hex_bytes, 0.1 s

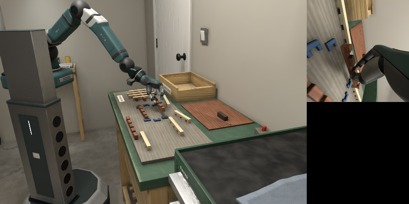R 8 399 1126, 20 78 -60, 96 -4 27, 2, tips 15 34 124, 16 58 125, 7 44 63. Base. Camera 465, -1 34 94, 100 4 0

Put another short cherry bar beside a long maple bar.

7F8806802800800800FFF800800800800800800800800800800800800
